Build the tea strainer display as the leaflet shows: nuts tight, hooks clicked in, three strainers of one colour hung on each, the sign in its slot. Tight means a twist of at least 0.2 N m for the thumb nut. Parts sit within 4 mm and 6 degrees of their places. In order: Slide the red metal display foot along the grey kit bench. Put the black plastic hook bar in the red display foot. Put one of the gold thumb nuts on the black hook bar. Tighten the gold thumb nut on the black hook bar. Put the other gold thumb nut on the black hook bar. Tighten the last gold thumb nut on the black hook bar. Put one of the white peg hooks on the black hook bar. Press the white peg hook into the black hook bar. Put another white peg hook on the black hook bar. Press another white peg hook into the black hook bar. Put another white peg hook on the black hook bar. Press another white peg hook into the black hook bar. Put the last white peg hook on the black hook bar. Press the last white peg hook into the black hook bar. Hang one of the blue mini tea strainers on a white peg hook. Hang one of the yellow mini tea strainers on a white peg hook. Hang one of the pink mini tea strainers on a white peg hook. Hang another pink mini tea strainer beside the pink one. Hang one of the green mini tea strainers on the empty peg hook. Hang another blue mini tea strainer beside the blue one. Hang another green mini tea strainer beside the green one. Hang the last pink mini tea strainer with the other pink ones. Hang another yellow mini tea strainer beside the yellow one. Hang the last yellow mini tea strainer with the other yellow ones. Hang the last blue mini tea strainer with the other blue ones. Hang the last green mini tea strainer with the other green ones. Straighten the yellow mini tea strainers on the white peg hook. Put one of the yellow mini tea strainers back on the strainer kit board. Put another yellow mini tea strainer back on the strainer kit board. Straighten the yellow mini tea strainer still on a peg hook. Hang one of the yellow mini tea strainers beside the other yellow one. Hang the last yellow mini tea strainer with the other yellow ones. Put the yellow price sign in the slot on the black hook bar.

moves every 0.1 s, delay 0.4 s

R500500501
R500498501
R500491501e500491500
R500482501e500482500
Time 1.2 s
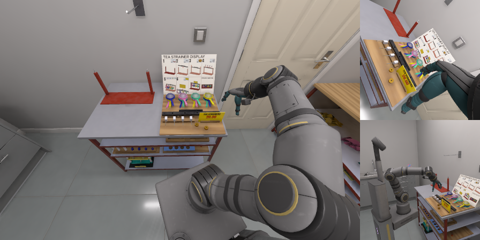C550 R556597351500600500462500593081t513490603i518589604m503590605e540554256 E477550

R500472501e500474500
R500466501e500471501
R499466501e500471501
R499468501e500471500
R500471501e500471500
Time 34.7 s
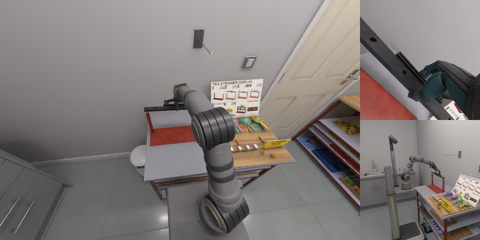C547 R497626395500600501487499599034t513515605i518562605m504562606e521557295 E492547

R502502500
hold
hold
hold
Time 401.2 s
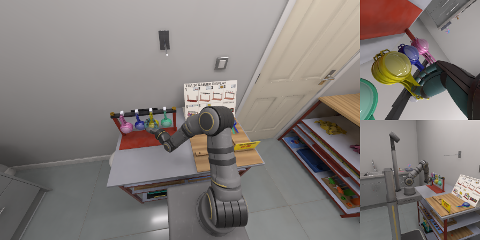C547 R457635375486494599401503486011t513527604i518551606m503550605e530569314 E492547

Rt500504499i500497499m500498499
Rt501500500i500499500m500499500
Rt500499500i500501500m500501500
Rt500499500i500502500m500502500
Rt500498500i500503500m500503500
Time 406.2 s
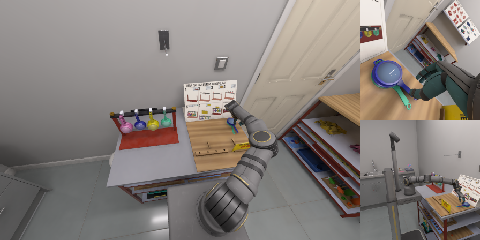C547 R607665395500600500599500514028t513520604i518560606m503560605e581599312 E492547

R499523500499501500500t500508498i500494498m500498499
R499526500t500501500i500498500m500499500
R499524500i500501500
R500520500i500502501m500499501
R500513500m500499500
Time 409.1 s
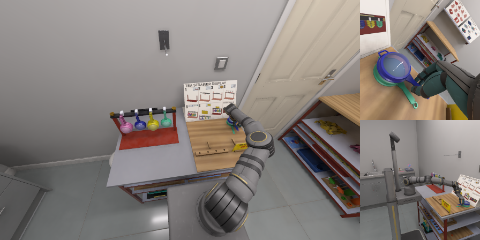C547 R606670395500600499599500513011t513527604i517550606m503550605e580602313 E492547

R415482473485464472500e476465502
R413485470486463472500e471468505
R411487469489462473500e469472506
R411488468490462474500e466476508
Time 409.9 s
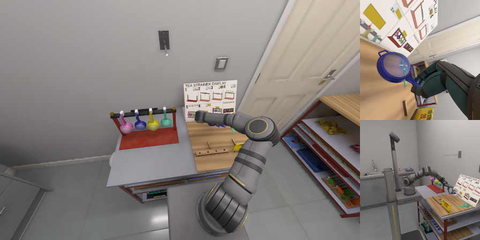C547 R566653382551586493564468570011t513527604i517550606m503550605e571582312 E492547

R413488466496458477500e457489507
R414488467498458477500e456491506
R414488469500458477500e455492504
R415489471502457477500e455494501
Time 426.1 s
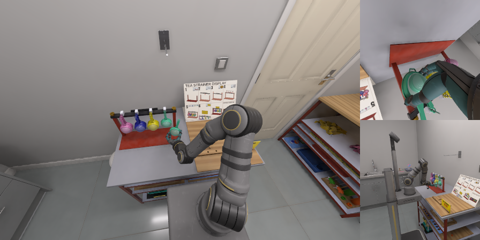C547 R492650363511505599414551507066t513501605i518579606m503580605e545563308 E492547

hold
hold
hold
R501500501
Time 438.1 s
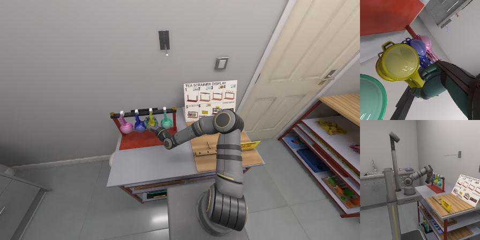C547 R457635379486493599401500486020t513523605i518555605m504556605e546582323 E492547

hold
R501500497
R502501491
R503501483
R504501478
R504501476
R504501477
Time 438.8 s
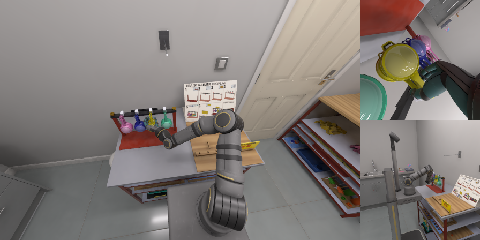C547 R457635379486493599401500486025t513520605i518558605m504558605e546582323 E492547

R503501481e502499499
R502500488
R501500494
hold
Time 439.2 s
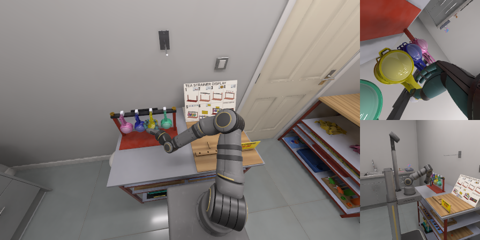C547 R458636373486493599401500486026t513520605i518558605m504558605e546581322 E492547

hold
R501500500
hold
hold
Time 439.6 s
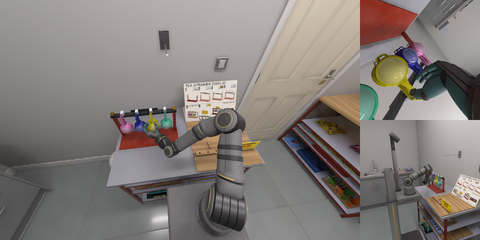C547 R458636368486493599401500486026t513520605i518558605m504558605e546580322 E492547

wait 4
R504502493501498498500t500495500i500505500m500505500
R506504486502497495500t500490500i500510500m500510500
R509507483503493491500t500485500i500515500m500515500
R511509486504491488500t500482500i500517500m500517500
R511511492504489486500t500481500i500518500m500518500
R512512496505488484500t500484499i500515499m500515500
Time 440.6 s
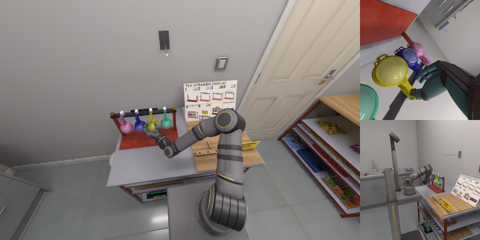C547 R459636368486493599401500486027t513520605i518559605m504559605e547580322 E492547

R512512499505487484500
R512512500505486483500e509488489
R512512500505486483500
R512512501505486483500
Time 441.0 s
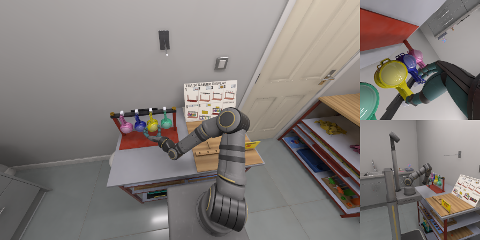C547 R461639363476491597403512478065t512501605i518578606m504578605e548577320 E492547

R511512501505487482500
R511512501505487482500
R511512501505487483500
R511511501505487483500
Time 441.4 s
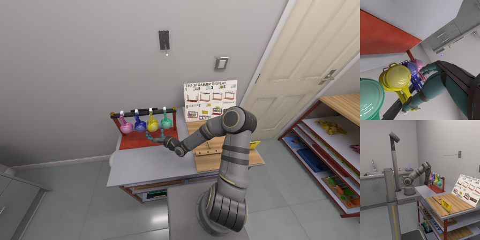C547 R464643362461491592411530465081t512492604i518587605m504587605e550573316 E492547

R510511502505487484500
R507510504505488485500
R502508508503491489500
R496505511502494492500
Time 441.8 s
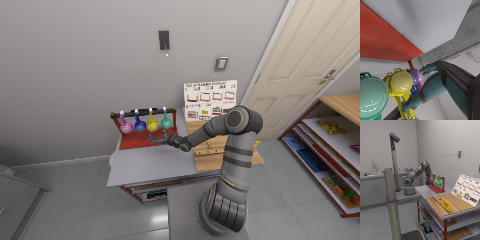C547 R467647362447495585425548455081t512491604i518587605m504587605e551569313 E492547

R495503510
R496501506
hold
hold
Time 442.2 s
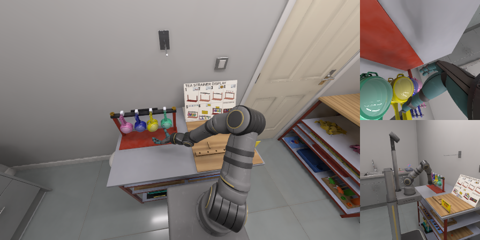C547 R469650363436500577440562450081t512491604i518587605m504587605e551568312 E492547

hold
hold
hold
R496499506
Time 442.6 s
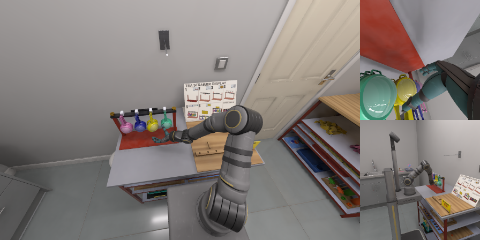C547 R467651365434502575444565448081t512491604i518587605m504587605e550569313 E492547

R492500511
R488500515
R487500516500499500500
R487500515
R489500514
R490500512
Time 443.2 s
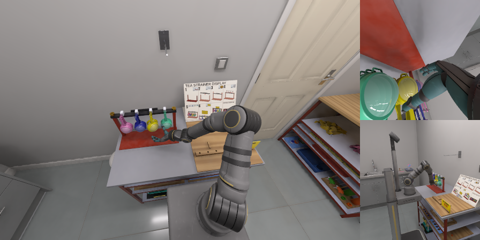C547 R466651367434502575444565448081t512491604i518587605m504587605e549569314 E492547

R492500511
R494500507
hold
hold
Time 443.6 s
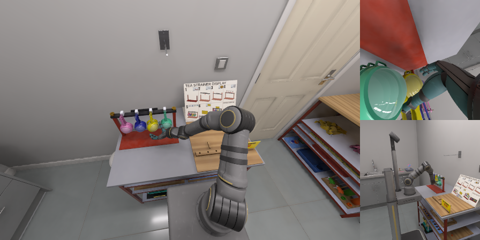C547 R462651371433502574444565448081t512491604i518587605m504587605e548572316 E492547

Rt500505501i500495501m500497500
Rt500507501i500492501m500495500
Rm500495500
Rt500505500i500495500m500495500
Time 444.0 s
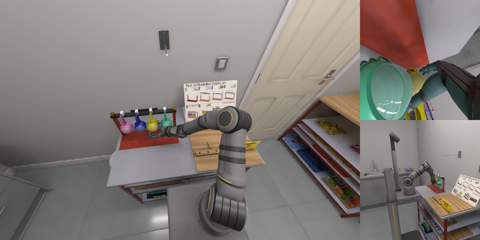C547 R460651374433502574444565448081t512491604i518587605m504587605e546574318 E492547

Rt500503500i500496500m500495500
Rt500503500i500496500m500495500
Rt500499500i500501500m500495500
Rt500502500i500499500m500499500
Rt500507501i500497500m500499500
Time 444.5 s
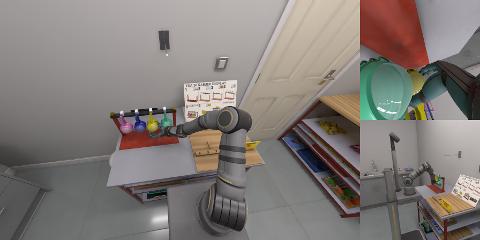C547 R460651374433502574444565448069t513499605i518579605m504581605e546574318 E492547

Rt500512501i500493500m500499500
Rm500498500
Rm500496500
hold
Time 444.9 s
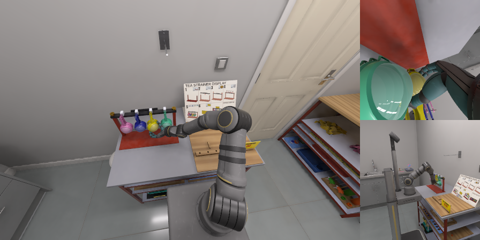C547 R460651374433502574444565448068t513498605i518578605m504579605e546574318 E492547

hold
hold
hold
hold
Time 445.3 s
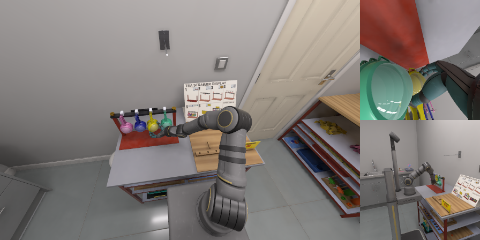C547 R460651374433502574444565448066t513500605i518577605m504579605e546574318 E492547

hold
hold
hold
hold
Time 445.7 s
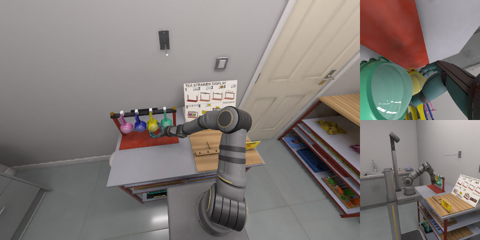C547 R460651374433502574444565448066t513500605i518577605m504579605e546574318 E492547

hold
hold
R500499500500502500500
R500499499500504500500e502499499
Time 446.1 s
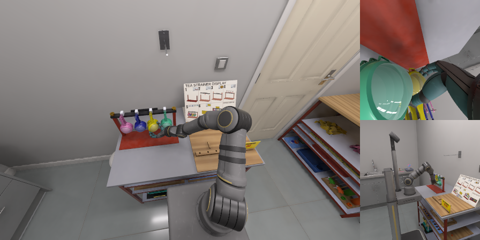C547 R460651374433502574444565448066t513500605i518577605m504579605e546574318 E492547

R499498499500505500500
R500499498500505500500
R499499498500505500500
R500499498500506500500
R499499498500506500500
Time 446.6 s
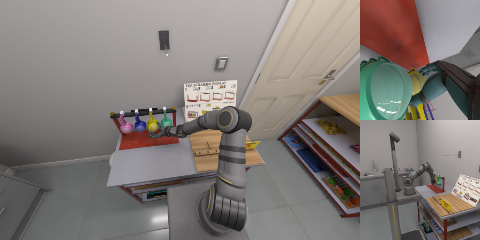C547 R460651374434502575443565449066t513500605i518577605m504579605e546573318 E492547

R499499498500506500500
R499499498500506500500
R500499498500506500500
R500499498500507500500
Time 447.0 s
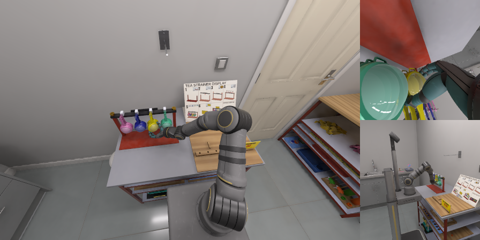C547 R460651373439502579441565452066t513500605i518577605m504579605e546573317 E492547

R500499498501507501500
R499499498501507501500
R499500498501507500500
R499499498500507500500
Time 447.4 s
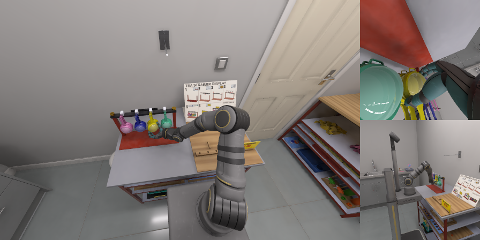C547 R459651373444502583438565456066t513500605i518577605m504579605e543571316 E492547

R499499498500507500500
R500499498500508500500
R499499498500508500500
R499499498501508500500
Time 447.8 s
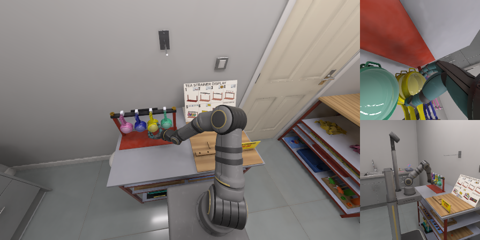C547 R459651372450501587434565462066t513500605i518577605m504579605e539569315 E492547

R499499498500508500500
R499499497500508500500
R499499497500509501500
R499499497501510501500
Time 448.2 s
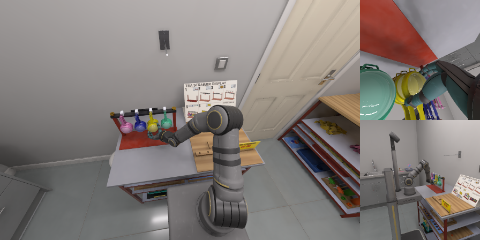C547 R459650372458501591431565467066t513500605i518577605m504579605e535567313 E492547

R499499496501510501500
R499498491501511500500
R500498487500512500500
R500497484500512500500e487495492
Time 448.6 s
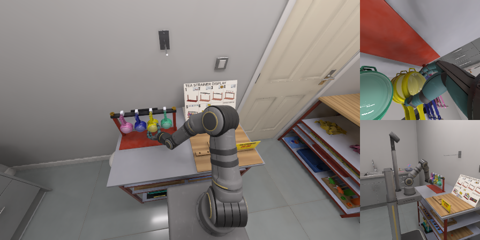C547 R459650371466501594429565473066t513500605i518577605m504579605e531566312 E492547

R501497485500510500500
R501498489500507500500
R501499494
hold
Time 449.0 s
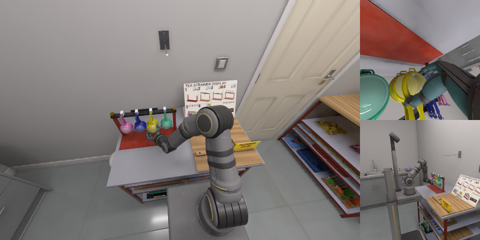C547 R459650369477500597426564482066t513500605i518577605m504579605e526565310 E492547

hold
hold
R502500490
R505500481500502501500
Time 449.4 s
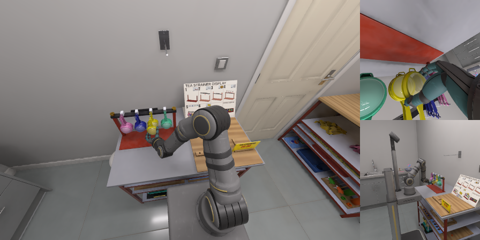C547 R459649365486500599424564489066t513500605i518577605m504579605e524564308 E492547

R512501473497510506500
R520503472495519512500
R530505478493529518500
R538507485492536521500
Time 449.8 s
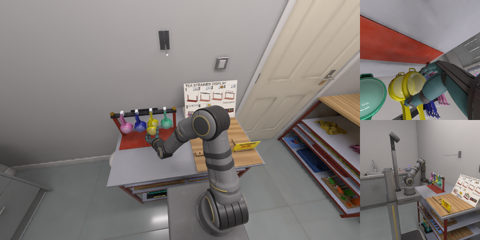C547 R459649364486500599424564489066t513500605i518577605m504579605e524564308 E492547

R544507493492540522500e499508508
R548507499493542522500e503508510
R551506504494542523500e507508511
R553506508495542523500
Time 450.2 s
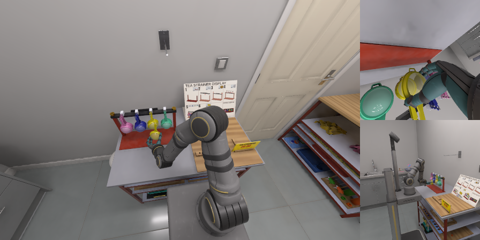C547 R466651356506505600416554503066t513500605i518577605m504579605e522563306 E492547

R554504513497542525500
R554504517498542525500
R553503522499541526500
R552503526500540527500e525502506
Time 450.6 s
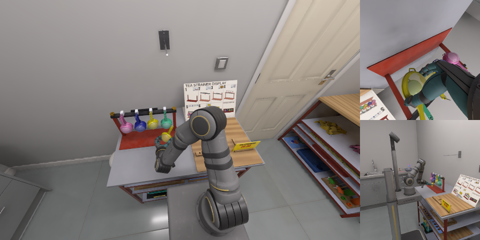C547 R482653355545519587414534538066t513500605i518577605m504579605e522565309 E492547

R551503530501539528500e528503506
R550504533502539529500
R549505536502539529500
R548506539503538529500
